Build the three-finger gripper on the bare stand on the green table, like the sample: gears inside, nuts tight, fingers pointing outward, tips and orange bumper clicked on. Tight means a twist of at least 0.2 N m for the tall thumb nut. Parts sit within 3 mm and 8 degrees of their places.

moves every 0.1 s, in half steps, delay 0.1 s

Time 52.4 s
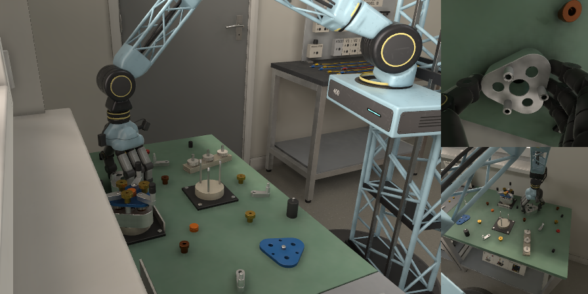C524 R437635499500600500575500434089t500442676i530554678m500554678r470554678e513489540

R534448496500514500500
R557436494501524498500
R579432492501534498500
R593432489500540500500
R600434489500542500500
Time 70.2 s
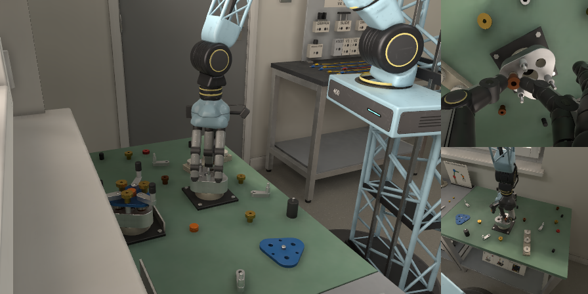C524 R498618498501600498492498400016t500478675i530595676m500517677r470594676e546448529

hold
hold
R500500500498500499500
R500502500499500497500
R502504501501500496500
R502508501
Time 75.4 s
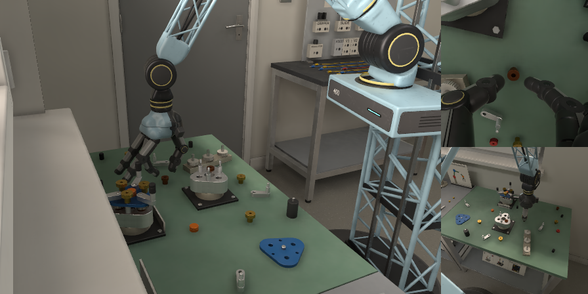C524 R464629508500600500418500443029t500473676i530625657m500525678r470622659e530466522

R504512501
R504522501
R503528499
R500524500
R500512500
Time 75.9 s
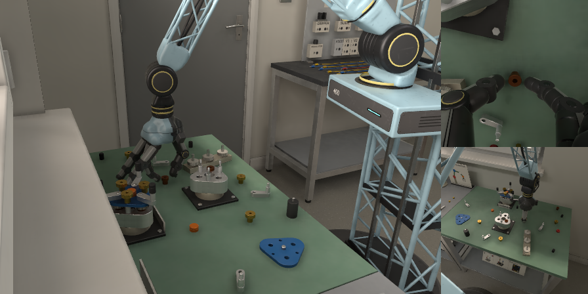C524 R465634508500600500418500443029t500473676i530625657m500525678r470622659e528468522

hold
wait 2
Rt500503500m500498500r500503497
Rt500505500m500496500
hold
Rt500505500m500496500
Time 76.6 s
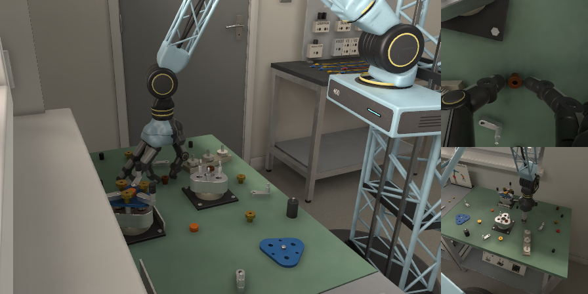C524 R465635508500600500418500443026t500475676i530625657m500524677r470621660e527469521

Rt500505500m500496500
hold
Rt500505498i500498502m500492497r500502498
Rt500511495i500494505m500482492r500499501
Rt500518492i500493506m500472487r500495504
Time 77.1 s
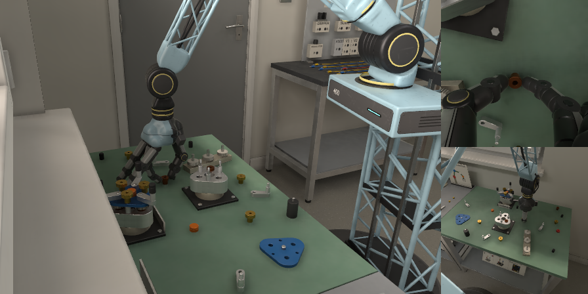C524 R465635508500600500418500443019t500479676i530625657m500521678r470621660e527469521

Ri500493506r500493506
Ri500492506r500492506
Ri500492506r500493505
Ri500492506r500495503
Ri500492505r500499501
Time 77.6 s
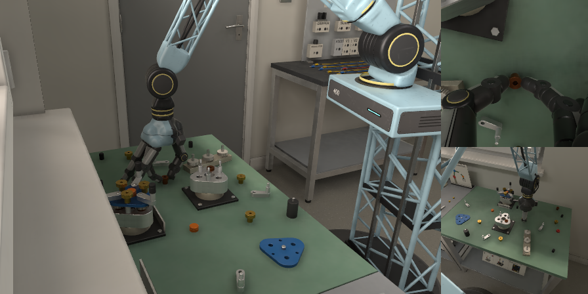C524 R465635508500600500418500443016t500480675i530613666m500519677r470610669e527469521

hold
R501492498
R504478498i500496502r500502498
R513460492500502500500i500495503
R525442483500506500500
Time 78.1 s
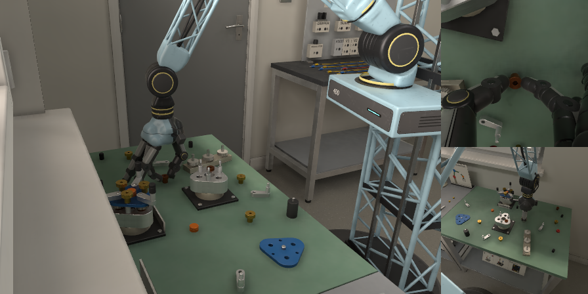C524 R465633507500600500418500443016t500480675i530605672m500519677r470606671e528468521

R538430470499508502500i500496502
R548422462499508502500
R553422458499510502500
R554426457500510500500i500498501
R556444458498510499500
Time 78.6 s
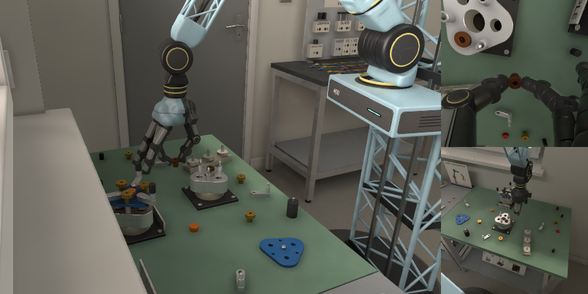C524 R475615500498600499414498448016t500480675i530599675m500519677r470602674e543453518

R555470459498510499500
R550504463500510500500
R540534468500508500500
R526548479
R515544491
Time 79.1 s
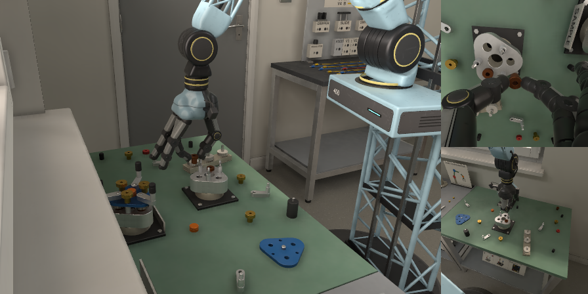C524 R488611490497600499410497456016t500480675i530597676m500519677r470602674e552447512

R508528495
hold
R500502500
hold
hold
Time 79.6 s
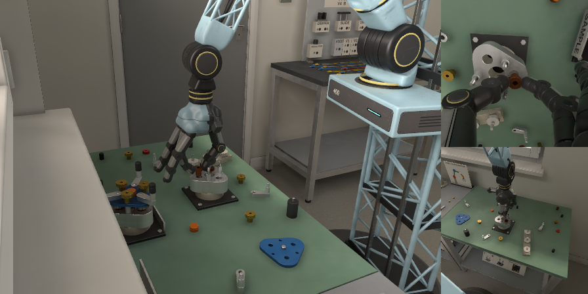C524 R490617488498600499410497456016t500480675i530597676m500519677r470602674e549450510

R500500500
R503502499500502500500
R503504499
R501508498
R500510500
R500512500
R499510502
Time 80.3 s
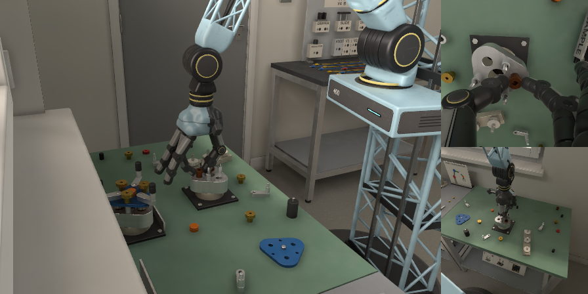C524 R491619488498600499410497457016t500480675i530597676m500519677r470602674e548451510

hold
R500500500
hold
hold
Rt500510497m500485495r500504498
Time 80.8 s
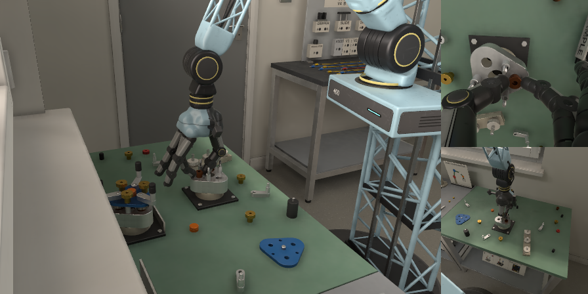C524 R491620488498600499410497457016t500480675i530597676m500519677r470602674e548451509

Rt500501500m500498500r500501500
Rt500499500m500501500
hold
Rt500499499m500500499
Rm500500499
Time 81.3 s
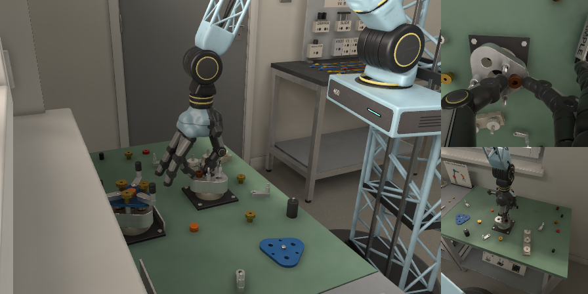C524 R491620488498600499410497457020t500478676i530597676m500521677r470601675e548451509

Rt500496500i500505497m500503500r500506497
Rt500495500m500503500
Rt500496500i500508495r500508495
Rt500498500i500515491r500513491
Ri500516490m500500501r500512491
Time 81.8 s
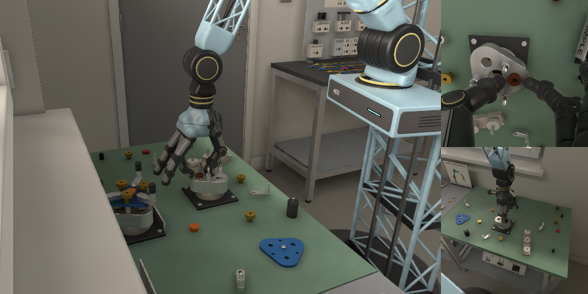C524 R491620488498600499410497457027t500474675i530604672m500524677r470608670e548451509

Ri500515489m500500501r500511491
Rt500499501i500510492r500509492
Ri500507494r500509492
hold
R500494500r500507494
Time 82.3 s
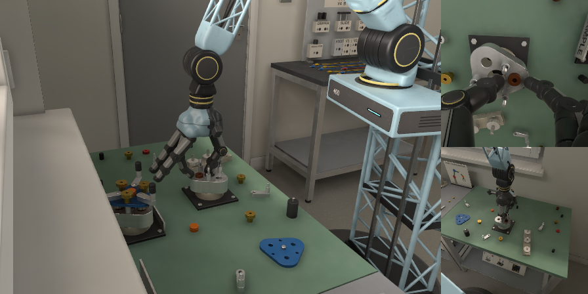C524 R491620488498600499410497457029t500473676i530623658m500525678r470617664e548451509

R497480501501498498500r500507494
R491458503500494500500r500507494
R480438509500488500500m500501500r500505496
R464432519500476500500r500505496
R438440529501462498500i500501499
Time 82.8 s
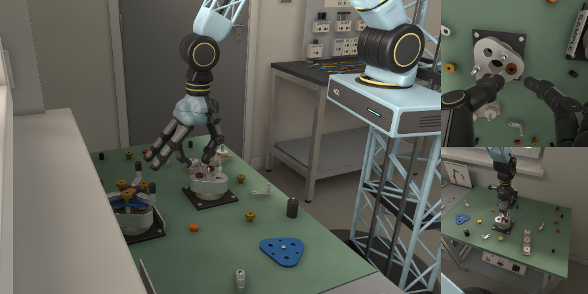C524 R488610489498600499413497451029t500473676i530624658m500525678r470623659e551447512

R418456538499450497500
R402472544501440498500
R397486548500436500500
R395500548500434500500
R395512548500434500500
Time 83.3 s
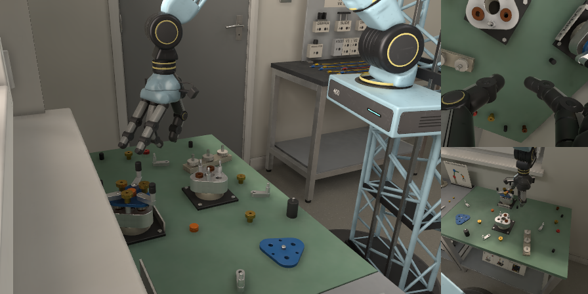C524 R465602500500600499447498415030t500473676i530625657m500525678r470623658e545450526

R397526548500436500500
R400534544499438502500
R401538546501438503500
R401538546501438503500
R402540544501438503500
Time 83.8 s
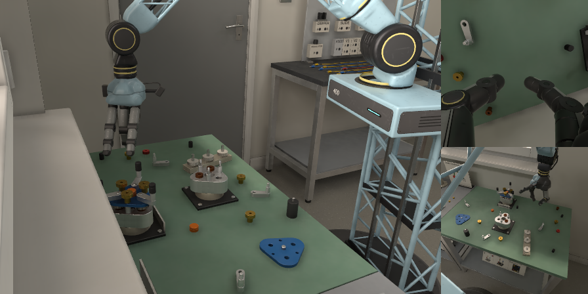C524 R439609512501600499503499400030t500473676i530625657m500525678r470623658e527467540

R400540544501438503500
R400540544501436503500
R401538546501436503500
R402540544501438503500
R407538540501442503500
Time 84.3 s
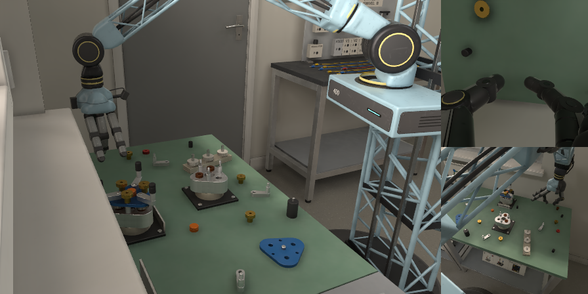C524 R413619524501600500557499418030t500473676i530625657m500525678r470623658e511492550

R419540533501450503500
R440536526499462504500
R464532515499478504500
R484522506501490503500
hold
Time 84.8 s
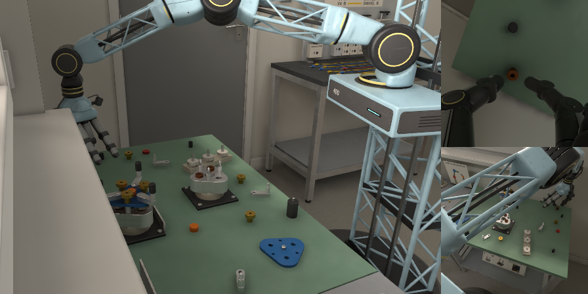C524 R397628531501600499581499442030t500473676i530625657m500525678r470623658e503518551

R498502499
hold
hold
R499506497
R498514496
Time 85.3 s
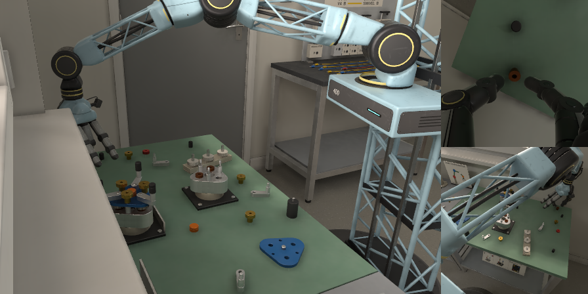C524 R396629531500600500582500442030t500473676i530625657m500525678r470623658e503519551

R498524496
R498528499
R500522500
R500512500
R500502500
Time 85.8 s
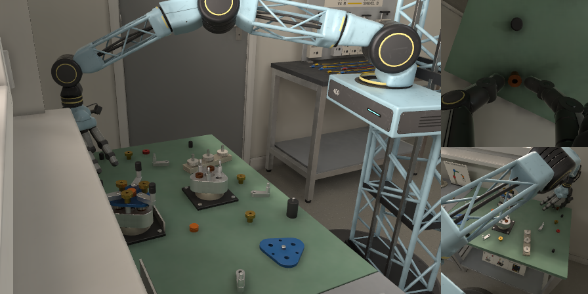C524 R396635530500600500582500442030t500473676i530625657m500525678r470623658e502523550

hold
hold
R502500501t500502500m500498500
R503500499t500506500m500495500
Rm500495500
Rt500506500m500495500
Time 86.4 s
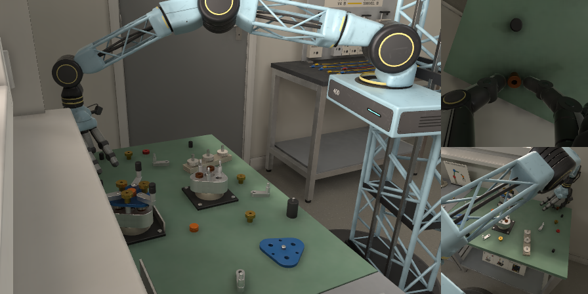C524 R396635530500600500582500442024t500475676i530625657m500523678r470623658e502523550

Rt500506500m500495500
Rt500501499m500499499
Rt500507497i500497503m500488495r500499500
R502500501t500514494i500493506m500477490r500496503
Rt500519492i500493506m500471487r500493506
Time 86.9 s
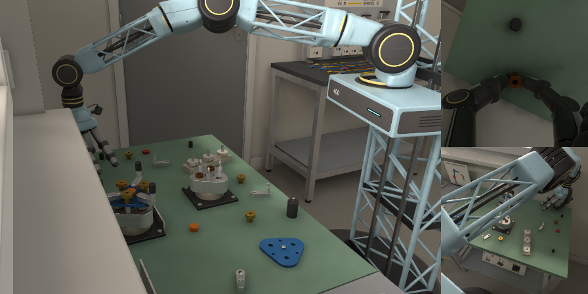C524 R396635530500600500582500442017t500479676i530624658m500519678r470621660e502523550

Ri500492506r500493505
Ri500492506r500495504
Ri500492506r500495503
R500496500i500492505r500494504
R505484496i500492505
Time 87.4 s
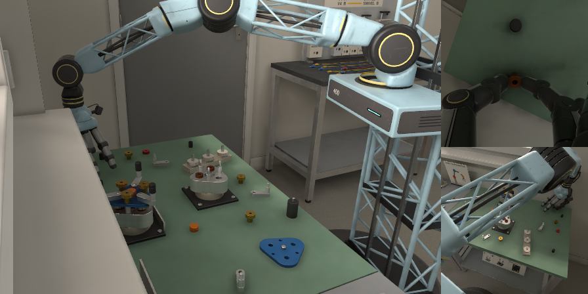C524 R396635530500600500582500442015t500480675i530612667m500518677r470610669e502523550

R514470493i500492505r500494503
R539462485i500492505
R564462475i500493504r500496502
R587464466i500496502r500494503
R596464462
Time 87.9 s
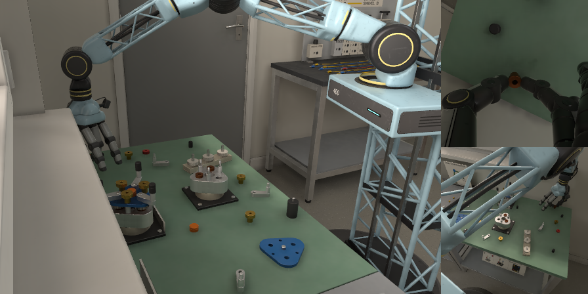C524 R406627526499600500582501442015t500480675i530600674m500518677r470602673e505509552

R602466461i500498500r500495502
R601466458499498497500i500498501r500496501
R602468457i500497501r500497501
R602468457
R602468457498500496500
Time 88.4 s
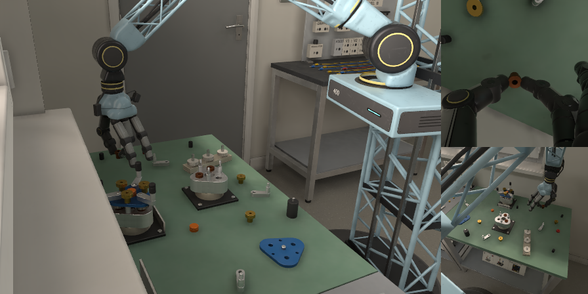C524 R432619516499600500582501443015t500480675i530596676m500518677r470595676e517483552

R599468457
R599468457
R601468458
R601470458
R603472459
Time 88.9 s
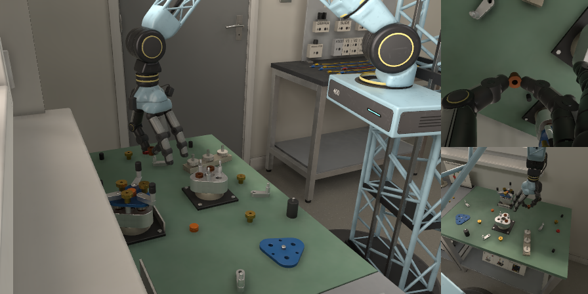C524 R458611505500600499582500443015t500480675i530595676m500518677r470595676e530464548

R604476458
R602480457499498494500
R602484457
R601490458
R597500461
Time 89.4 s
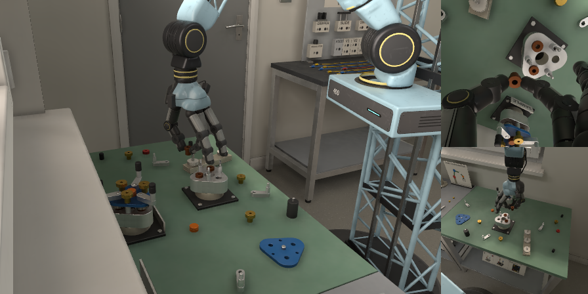C524 R485606495501600499582498444015t500480675i530595676m500518677r470595676e543450543

R584514466
R562538474
R544554481
R526554489
R512540496
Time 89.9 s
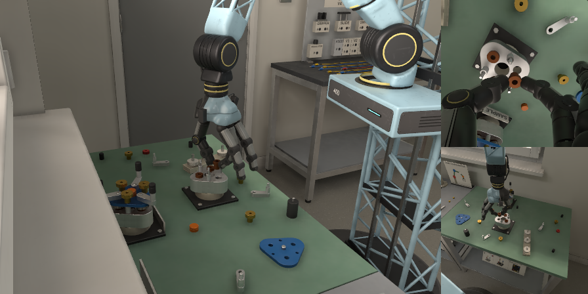C524 R503614487502600499583498444015t500480675i530595676m500518677r470595676e546448534

R506520499
R500506500
hold
hold
hold
